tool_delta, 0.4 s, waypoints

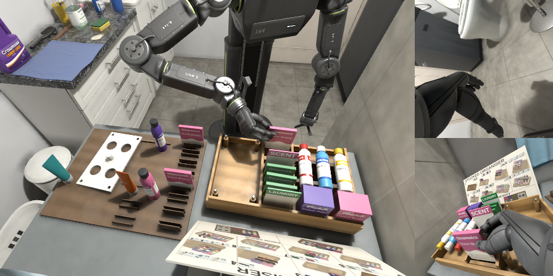R 172 536 446, 89 40 -20, -22 0 -98, 6, tips 13 30 104, 20 48 105, 5 49 105, -8 34 48, -18 34 44. L 531 1037 923, -25 87 42, -88 -3 -47, 81, tips 13 10 103, 18 -89 104, 3 -90 105, -11 -90 102, -24 -88 86. Base. Camera 1428, -3 78 63, 100 4 0

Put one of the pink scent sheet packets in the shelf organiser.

R491500504500500500494t501510497i499495498m500496498r500500500l500500500 L500500500t500500500 B500500500
